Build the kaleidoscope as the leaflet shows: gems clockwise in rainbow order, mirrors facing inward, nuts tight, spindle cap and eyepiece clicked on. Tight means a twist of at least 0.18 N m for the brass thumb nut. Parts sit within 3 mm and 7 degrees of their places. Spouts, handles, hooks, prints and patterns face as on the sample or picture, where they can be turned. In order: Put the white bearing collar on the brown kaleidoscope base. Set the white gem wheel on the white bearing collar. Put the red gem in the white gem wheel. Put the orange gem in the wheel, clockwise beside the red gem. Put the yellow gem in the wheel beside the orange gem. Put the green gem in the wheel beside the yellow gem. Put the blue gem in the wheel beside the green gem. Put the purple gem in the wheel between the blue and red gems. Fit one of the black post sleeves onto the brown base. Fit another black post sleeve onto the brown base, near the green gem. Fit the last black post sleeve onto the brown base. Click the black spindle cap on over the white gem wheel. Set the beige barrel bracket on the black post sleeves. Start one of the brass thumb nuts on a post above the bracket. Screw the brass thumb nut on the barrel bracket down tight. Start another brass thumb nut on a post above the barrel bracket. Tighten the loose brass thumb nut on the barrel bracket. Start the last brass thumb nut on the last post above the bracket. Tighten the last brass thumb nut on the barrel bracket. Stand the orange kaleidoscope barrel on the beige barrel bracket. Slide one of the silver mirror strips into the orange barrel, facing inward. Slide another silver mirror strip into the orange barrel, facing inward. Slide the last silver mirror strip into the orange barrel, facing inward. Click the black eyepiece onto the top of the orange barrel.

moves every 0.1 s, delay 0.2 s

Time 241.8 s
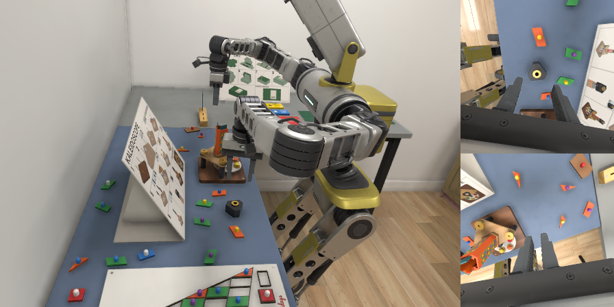C529 R494616556500600499511501599014e540573608 L516632450500600500401500511049e533568381

R487507560501528500500
R487506559501528500500
R487506560501528500500
R487507560500528500503
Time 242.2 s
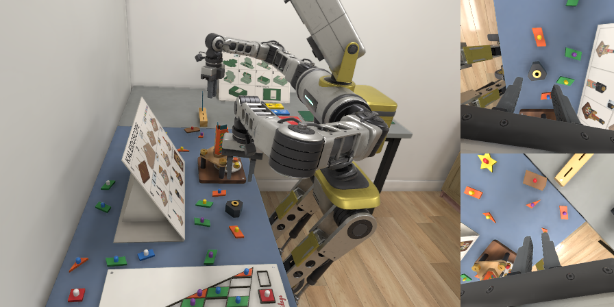C529 R489620583500600499551500586017e552578614 L516632450500600500401500511049e533568381

R486507560500528500500
R486507560501528500500
R485507559501528501500
R486510557501527501503e485496495
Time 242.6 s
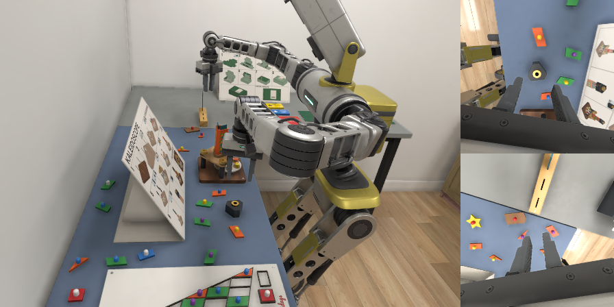C529 R484622609501600499582500557020e555579615 L516632450500600500401500511049e533568381

R487512554501525500500e480494493 Le500498500
R489512544501521500500
R491511529501514501500
R494510516501507501500
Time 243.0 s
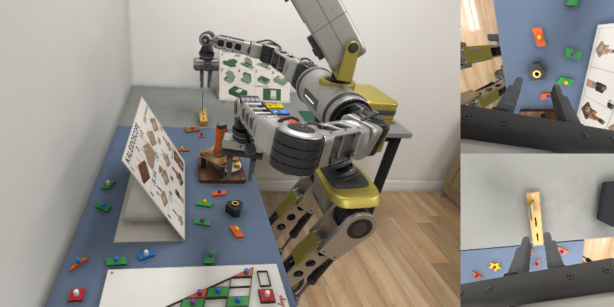C529 R479627634501600499598499521023e549577613 L516632450500600500401500511049e533568381

R496508507501503501500
R497505501
hold
R499500500500500500500
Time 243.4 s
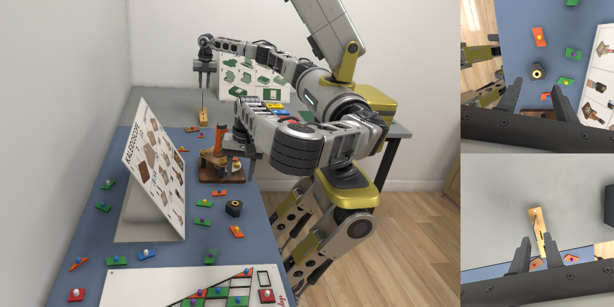C529 R478631640500600500599500510023e544578611 L516632450500600500401500511049e533568381

hold
hold
R500507500
R501515500
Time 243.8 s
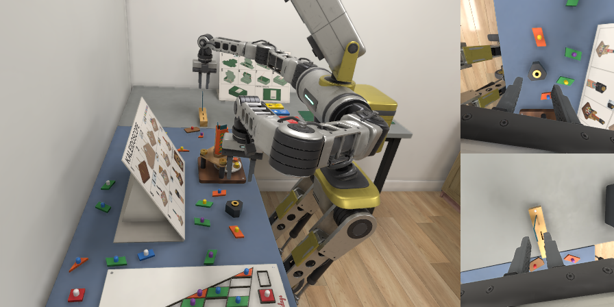C529 R477631640500600500599500510023e543578610 L516632450500600500401500511049e533568381

R501517501
R500515501
R499510500
R500507499
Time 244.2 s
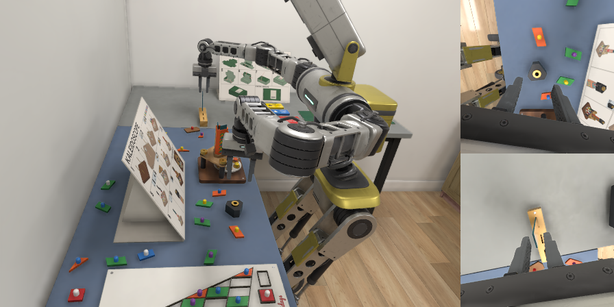C529 R478637640500600500599500510023e543579611 L516632450500600500401500511049e533568381

hold
hold
hold
R500500501500500500478
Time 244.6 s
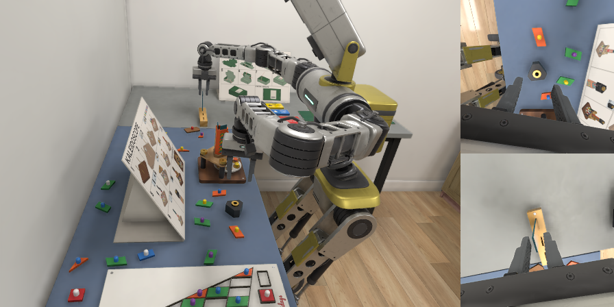C529 R478640640500600500599500510023e543580610 L516632450500600500401500511049e533568381

hold
hold
hold
hold
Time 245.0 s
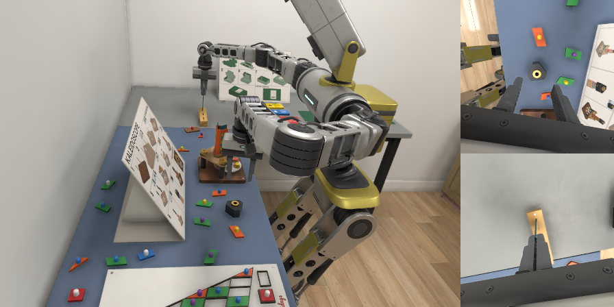C529 R478639640500600500599500510001e543580610 L516632450500600500401500511049e533568381

hold
R500490499
R500479499
R501471494500503500500
R503469486500507500500
R507469469500515500500
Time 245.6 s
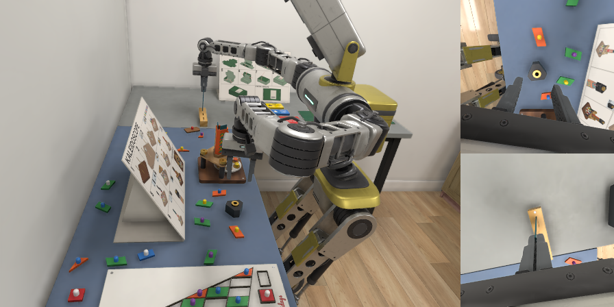C529 R478634640500600500600500510001e544579611 L516632450500600500401500511049e533568381

R511472454500523500500
R513475445500527500500
R513477442499529500500
R513478441499529499500
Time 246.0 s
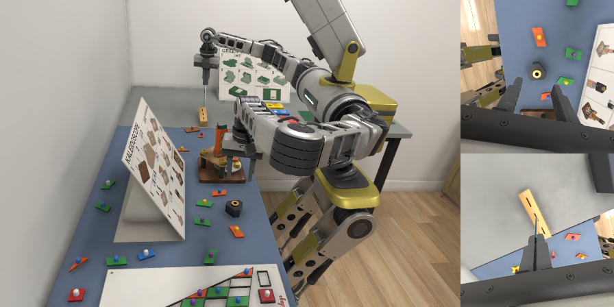C529 R481621625499600501599501484001e550577613 L516632450500600500401500511049e533568381

R514479441499529499500
R514480440499529500500
R514479440499530500500
R513479440499530499500e487490494
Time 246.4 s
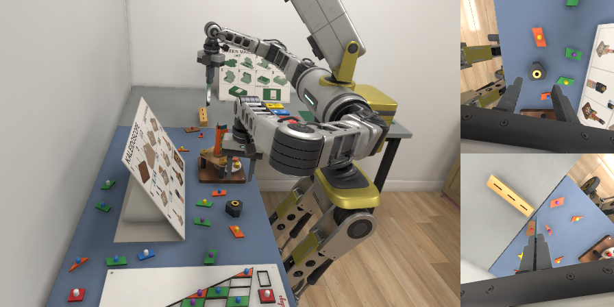C529 R486611600499600501583501444001e554577614 L516632450500600500401500511049e533568381

R513479440499529499500
R513479440499529500500
R514480440499529500500
R514480440499530499500
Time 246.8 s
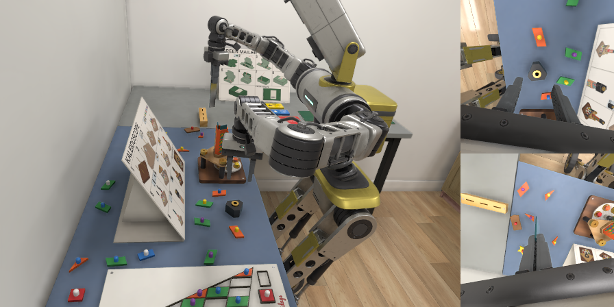C529 R492602574499600501551501414001e549574612 L516632450500600500401500511049e533568381

R513479439499530499500
R513479439499529500500e470472475
R514481439499529500500e472469471
R514484442499529499500e473470467
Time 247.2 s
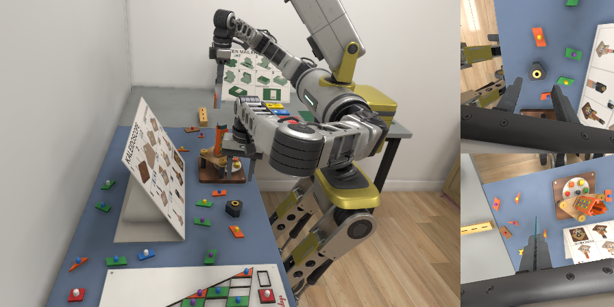C529 R497593549499600501510501400001e537566605 L516632450500600500401500511049e533568381

R512488446499527499500
R509494458499521500500
R507500472499514500500
R504504486499507499500
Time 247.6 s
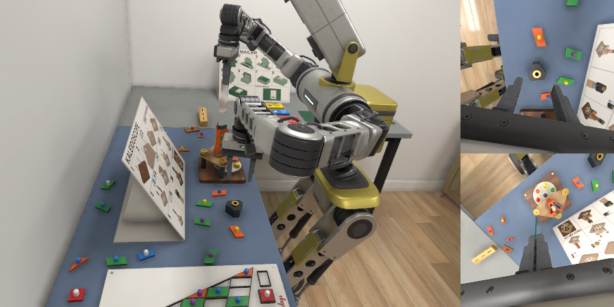C529 R502587525499600501470501405001e525553592 L516632450500600500401500511049e533568381

R501505494499503499500
hold
hold
hold
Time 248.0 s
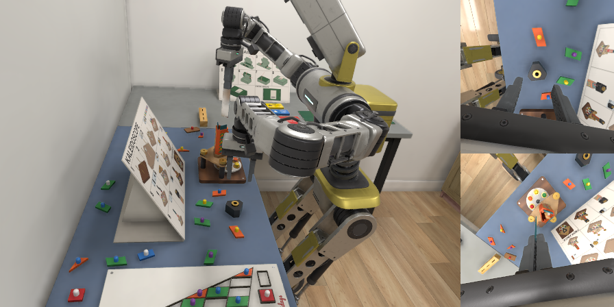C529 R504588519500600500461500408001e522551587 L516632450500600500401500511049e533568381

R498506495
R497513490
R498517490
R499516494
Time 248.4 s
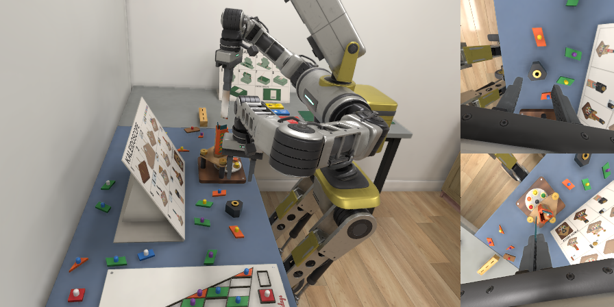C529 R503590518500600500461500408001e521551586 L516632450500600500401500511049e533568381

R499512497
R499508499
hold
hold
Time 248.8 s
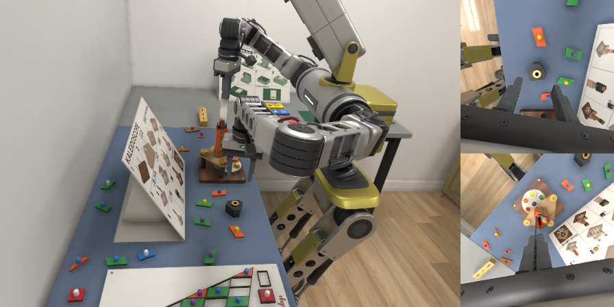C529 R503596515500600500461500408001e519553585 L516632450500600500401500511049e533568381

hold
hold
R500510500
R500520500
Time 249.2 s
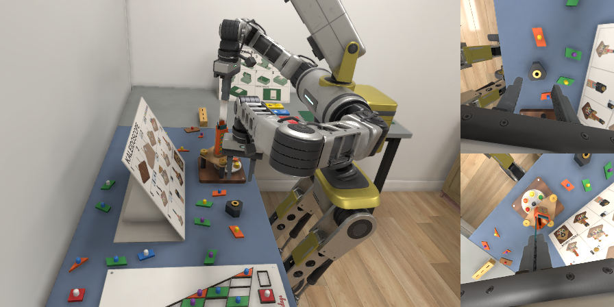C529 R503597515500600500461500408001e518553585 L516632450500600500401500511049e533568381

R500527500
R500530500e499508503
R500532500e498510502
R500531500
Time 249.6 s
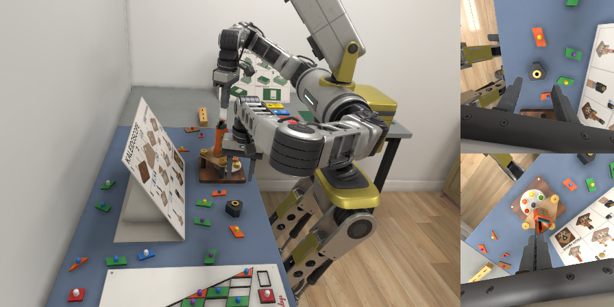C529 R503606515500600500461500408001e518556586 L516632450500600500401500511049e533568381

R500527500
R500522500
R500515500
R500508500
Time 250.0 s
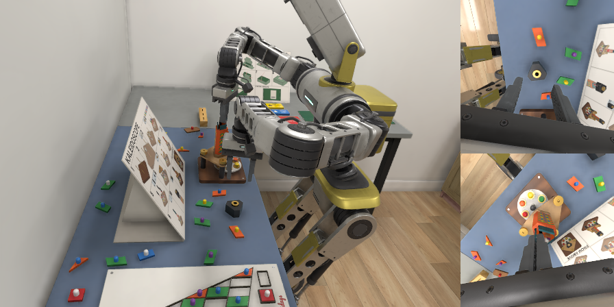C529 R503618515500600500461500408001e516561586 L516632450500600500401500511049e533568381

R500504500
R500501500
hold
hold
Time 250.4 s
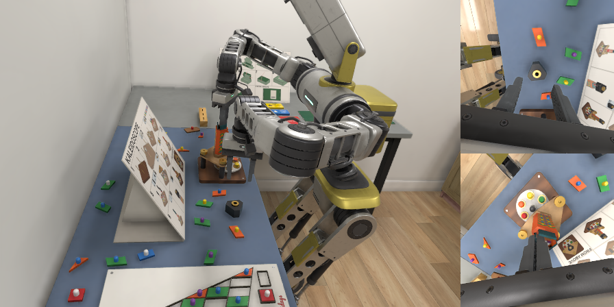C529 R503621515500600500461500408001e516563586 L516632450500600500401500511049e533568381

R500500500500500501510
R500500500500500501507
R500500500500500500500
hold
R500495500 L500505502500502501504
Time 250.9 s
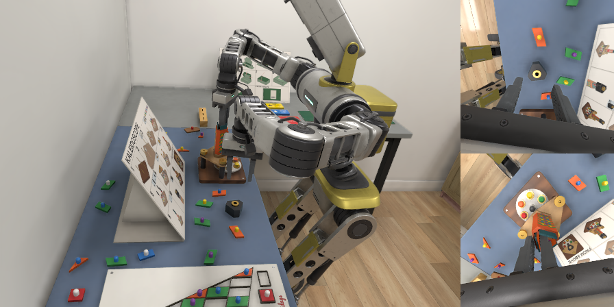C529 R503622515499600500461500408007e516563586 L516632450500600500401500511049e533568381

R500487500 L499515504500504501500
R499482507500494500504 L499527507500506500507
R498484519500484500500 L497539510500509500500
R496492533500474500506 L497539511500509500500
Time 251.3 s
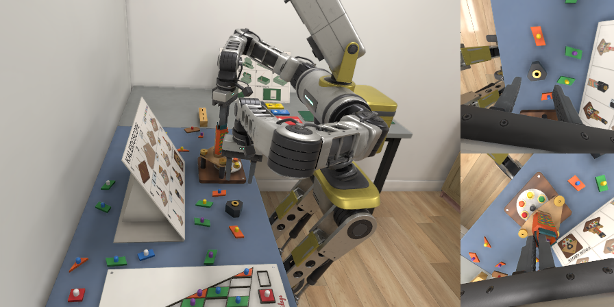C529 R503619515500600500461500408007e516562586 L516635451500600500401500514053e532570382

R495501543500466500500 L498530508500507500500
R495507548500461500505 L499519505500504500503
R494510549500459500500e535516531 L500512503500502500500
R494511549501459500505 L500506502
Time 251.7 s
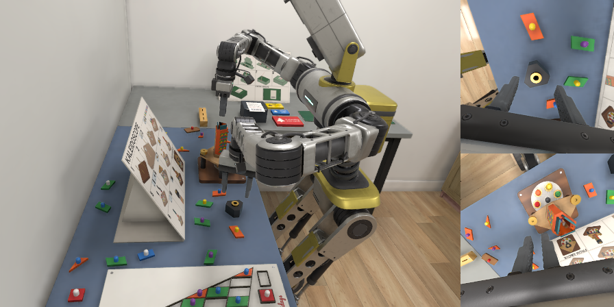C529 R501615528500600500495500400015e525565597 L515650455500600499403500525060e527578386

R494512549501459500500
R495513549500459500505
R494514550500459500500
R494516547501461501504
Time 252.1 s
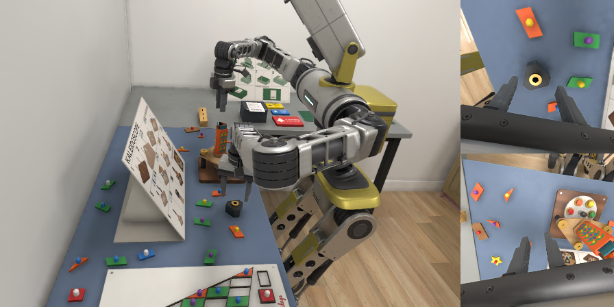C529 R499620549500600500553500415025e540573608 L515653456500600499404500527063e527580388

R495517543501464501500
R496516535500470500500
R497514524500479500500
R498511512501488500500
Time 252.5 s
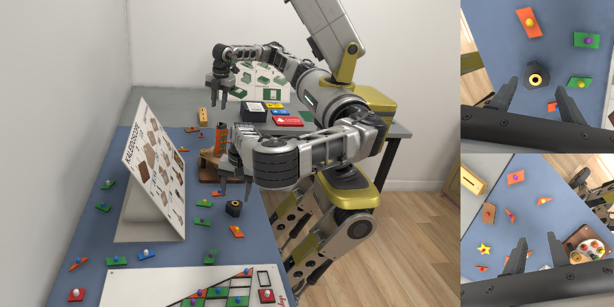C529 R497627570500600500590500457034e554579614 L515653456500600500404500527063e527580387

R499508505501495500500
R500504502
R500502500
hold
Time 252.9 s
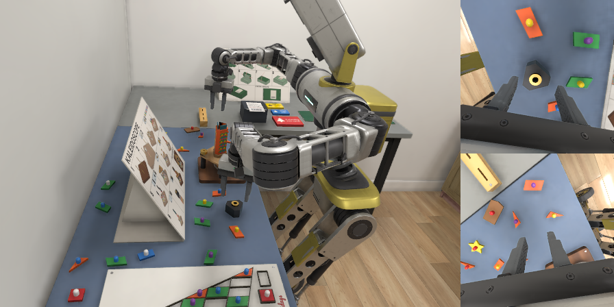C529 R496632577500600500597500477034e557580615 L515653456500600499404500527063e527580387

hold
hold
L500509499500501500500
L500519499
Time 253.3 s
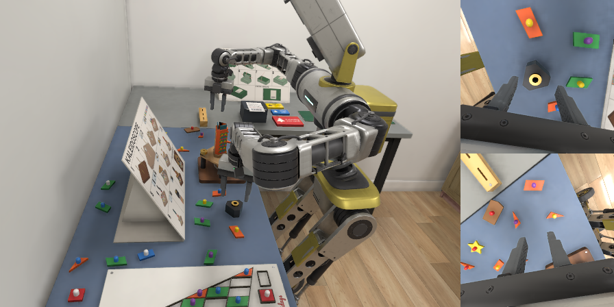C529 R496632577500600500597500477034e557580615 L515653456500600499404500527063e527580387

L501523499
L501522500
L500516500
L500509500
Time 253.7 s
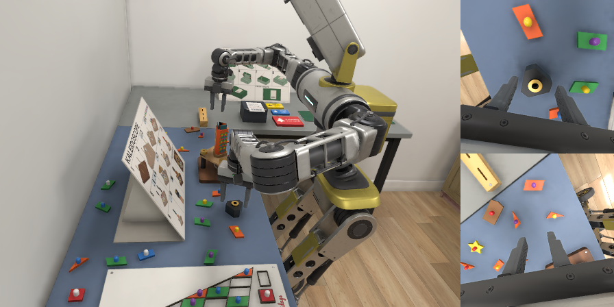C529 R496632577500600500597500477034e557580615 L515660456500600499404500528063e526584388

L500504500e499498501
L500501500
hold
L500500500500500500475
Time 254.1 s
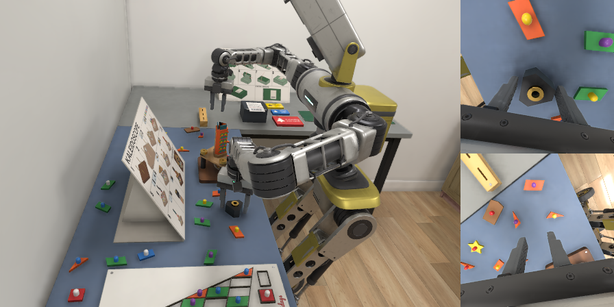C529 R496632577500600500597500477034e557580615 L515665456500600500404500528063e526586389

hold
hold
hold
hold
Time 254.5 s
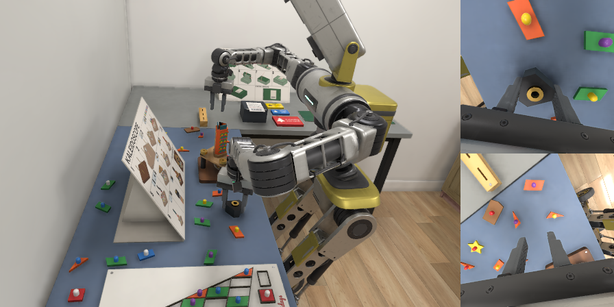C529 R496632577500600500597500477034e557580615 L515665456500600499404500528048e526585389

hold
L500490500
L500478500
L499464503500501500500
L498455509500503500500
L495451520500506500500
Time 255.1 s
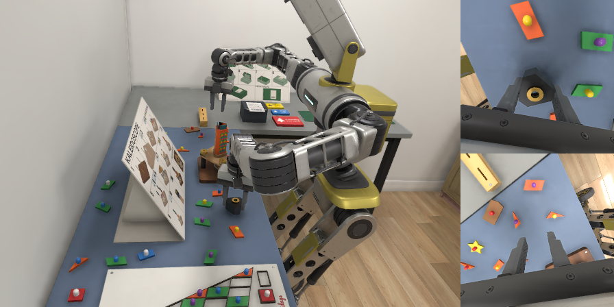C529 R496632577500600500597500477034e557580615 L515660456500600500404500528048e526583388

L491452532500510500500
L488457542500514500500
L487462549500516500500
L487465551500516500500e483480548
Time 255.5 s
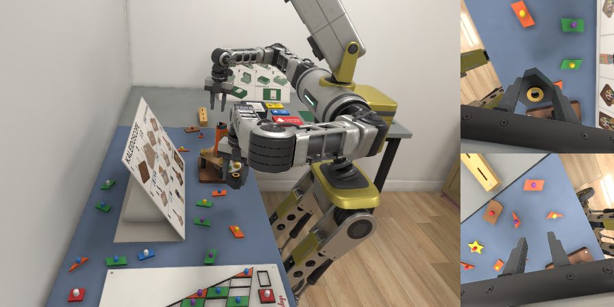C529 R496632577500600500597500477034e557580615 L513640464499600500407500536048e523573394

L487466551500516500500
L486466551500516500500
L486467551500517500500
L487469549501516500500
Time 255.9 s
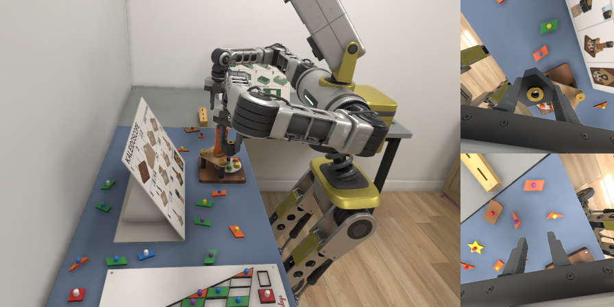C529 R496632577500600500597500477034e557580615 L508624485500600499418500558048e516564414

L488473546501514500500
L490485535501511501500
L493496524500508501500
L496503512500504500500
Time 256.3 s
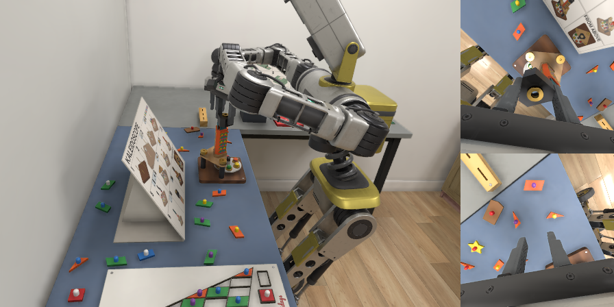C529 R496632577500600500597500477034e557580615 L502610507500600499434501575048e515560436

L498505505
L499504501
hold
hold
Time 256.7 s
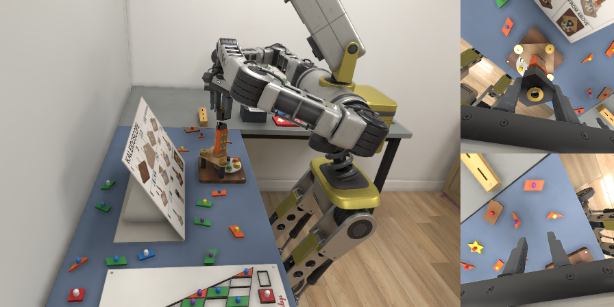C529 R496632577500600500597500477034e557580615 L501610514500600499440500580048e516561444

hold
L500507499
L500514499
L500514499
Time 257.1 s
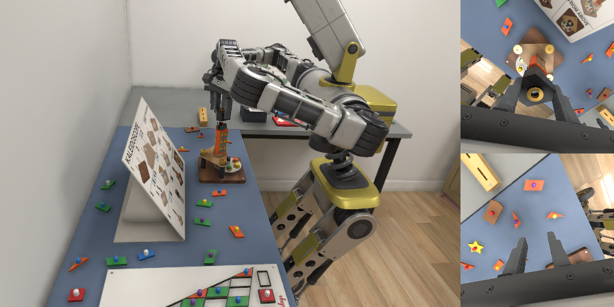C529 R496632577500600500597500477034e557580615 L501611514500600500440500580048e515561444

L500510499
L500510500
L500512500
L500511500
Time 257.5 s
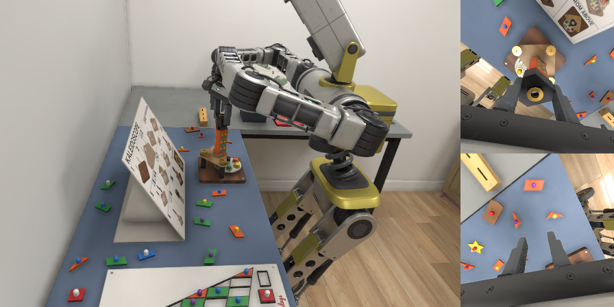C529 R496632577500600500597500477034e557580615 L501616513500600500440500580048e515563443

L500508500
L500504500
hold
hold
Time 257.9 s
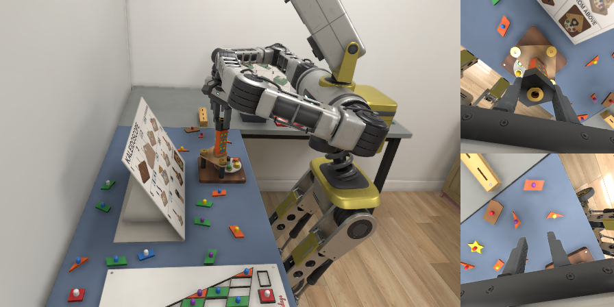C529 R496632577500600500597500477034e557580615 L501620513499600499440500580048e514565443

hold
L500503501
L500502500
hold
hold
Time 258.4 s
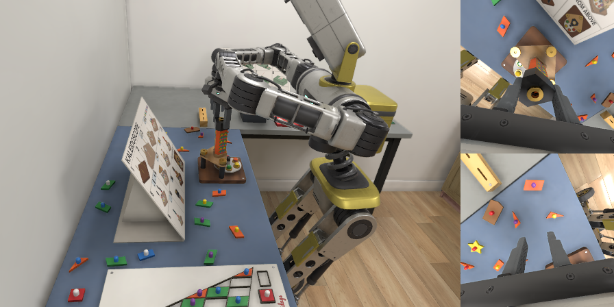C529 R496632577500600500597500477034e557580615 L500620513499600499440500580048e514565443

L501502501
L500502501
hold
hold
L500502500
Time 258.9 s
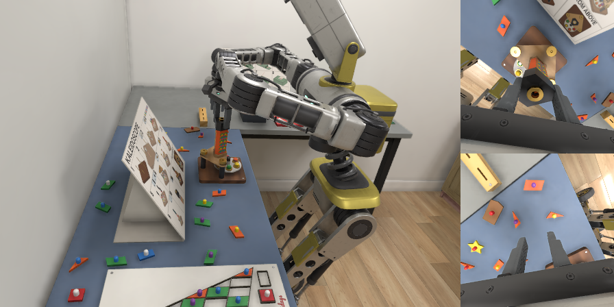C529 R496632577500600500597500477034e557580615 L501620513500600499440500580048e514565443

hold
hold
hold
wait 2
L501502500
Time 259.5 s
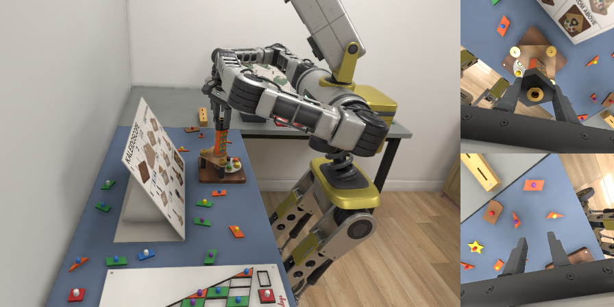C529 R496632577500600500597500477034e557580615 L500620513500600499440500580048e514565443

hold
hold
L500502501
hold
L499502501
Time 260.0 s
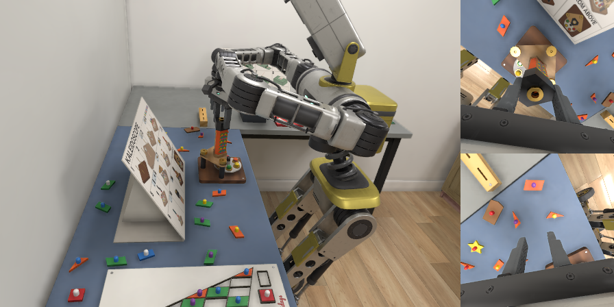C529 R496632577500600500597500477034e557580615 L501620513499600500440500580048e514565443

L499503500
hold
L500502499
hold
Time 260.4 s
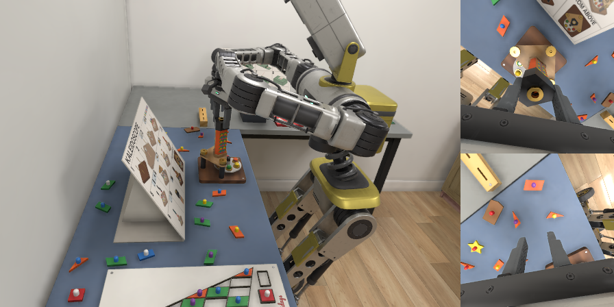C529 R496632577500600500597500477034e557580615 L500620514500600499440500580048e514565443

L501502499
L501502499500500500500
hold
L500503500
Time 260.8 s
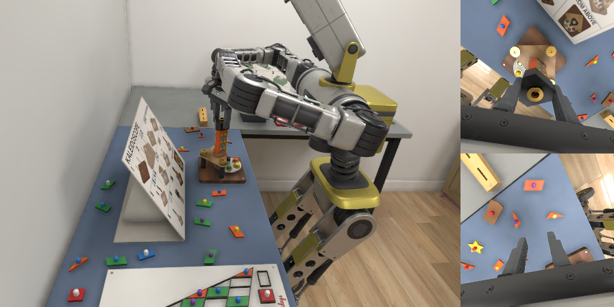C529 R496632577500600500597500477034e557580615 L501620513499600500440500580048e514565443

hold
hold
hold
hold
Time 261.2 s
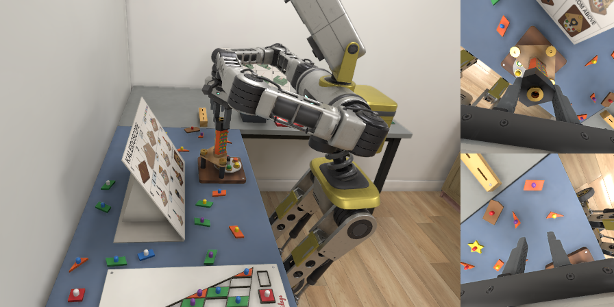C529 R496632577500600500597500477034e557580615 L501620513499600500440500580048e514565443

hold
L500503500
hold
L501504500
hold
L501503499
L500503498
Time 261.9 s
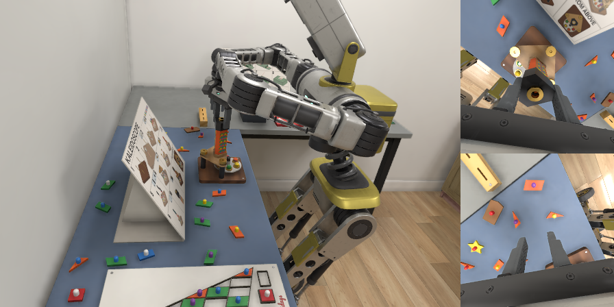C529 R496632577500600500597500477034e557580615 L501620513499600500440500580048e514565443

L499503498
L499503500
L499504500
L500503501
